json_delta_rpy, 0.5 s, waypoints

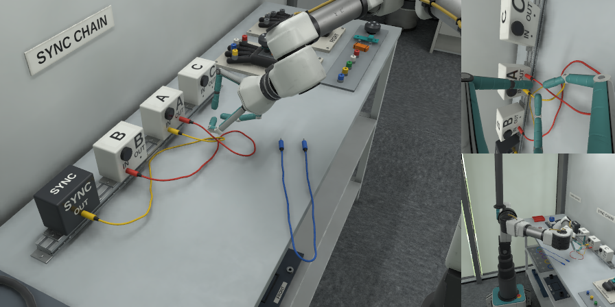R 630 -146 69, 75 0 -66, -64 27 -72, 22, tips 0 -18 167, 15 8 168, -15 9 168. Base. Camera 90 590 714, 42 -64 -64, -84 -55 0

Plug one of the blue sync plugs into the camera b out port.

{"arm": {"position": {"x": -103.8, "y": -40.3, "z": -12.4}, "rotation": {"roll": -6.4, "pitch": 11.5, "yaw": -34.9}, "thumb": {"thumb_x": 0.0, "thumb_y": -0.3, "thumb_z": -0.1}, "index": {"index_x": 0.1, "index_y": 0.0, "index_z": -0.1}, "middle": {"middle_x": 0.1, "middle_y": -0.1, "middle_z": 0.1}}, "base": {"forward": 0.0, "left": -0.1, "turn_left": 0.0}}
